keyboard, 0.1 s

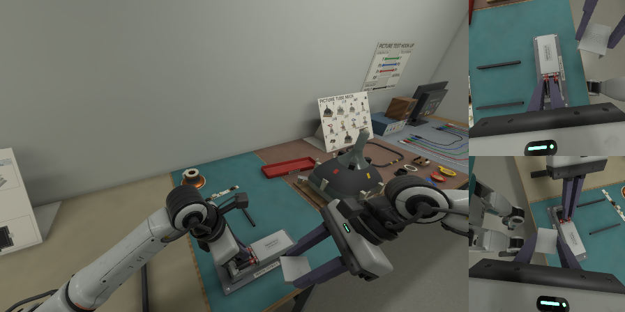R 139 423 202, -55 84 0, 0 0 100, 51. L 22 475 268, 41 89 20, 44 0 -90, 13. Base. Camera 529, 0 54 84, 100 0 0

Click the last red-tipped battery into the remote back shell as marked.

R> x9 L> a1 f2 i1 l2 x6
